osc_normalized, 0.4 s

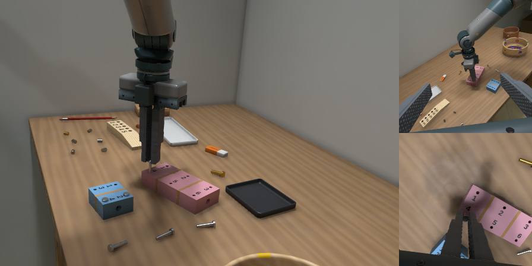R 660 -462 69, 0 0 -100, 0 -100 0, 11. L 602 -125 414, 20 -86 -47, -98 -19 -7, 128. Camera 11 -798 392, 89 32 -34, 36 -93 7

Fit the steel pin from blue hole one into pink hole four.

[0.000, -0.001, -0.113, 0.000, 0.000, 0.000, 1.00, 0.000, 0.000, 0.000, 0.000, 0.000, 0.000, -1.00]
